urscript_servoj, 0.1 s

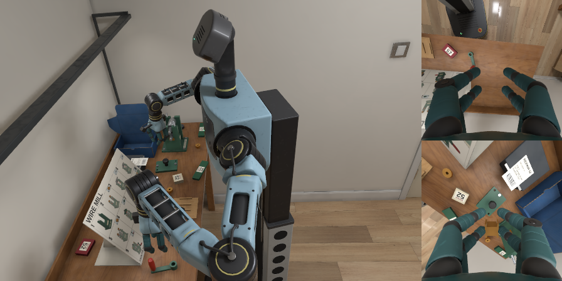R joints -49 59 32 125 54 -83 69, 304 -450 1017, 7 -12 -99, 59 -79 14, 18, tips 19 -17 131, 19 17 131, -19 18 131, -19 -18 131. L joints 60 73 -62 138 -96 96 143, 329 236 1140, -1 0 -100, 16 99 0, 37, tips 19 27 131, 19 -26 131, -19 -26 131, -19 26 131. Torso joints 889. Base. Camera 233 823 1897, -12 -80 -59, -98 20 -8
servoj([-0.8588, 1.0306, 0.5657, 2.1779, 0.9420, -1.4449, 1.2099]) # right
rq_move(215) # right
set_thumb([0.019, -0.017, 0.131]) # right
set_index([0.019, 0.017, 0.131]) # right
set_middle([-0.019, 0.018, 0.131]) # right
set_ring([-0.019, -0.018, 0.131]) # right
servoj([1.0416, 1.2821, -1.0848, 2.4169, -1.6821, 1.6673, 2.5023]) # left
rq_move(171) # left
set_thumb([0.019, 0.027, 0.131]) # left
set_index([0.019, -0.026, 0.131]) # left
set_middle([-0.019, -0.026, 0.131]) # left
set_ring([-0.019, 0.026, 0.131]) # left
set_torso([0.889])
set_base([0.000, 0.000, 0.0000])

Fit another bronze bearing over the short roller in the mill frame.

servoj([-0.8371, 0.8648, 0.7208, 2.1191, 0.8762, -1.5299, 1.3253]) # right
rq_move(214) # right
set_middle([-0.019, 0.011, 0.129]) # right
set_ring([-0.019, -0.011, 0.129]) # right
servoj([1.0411, 1.2793, -1.0862, 2.4140, -1.6852, 1.6674, 2.5019]) # left
rq_move(170) # left
set_middle([-0.019, -0.027, 0.132]) # left
set_base([0.000, 0.000, -0.0003])
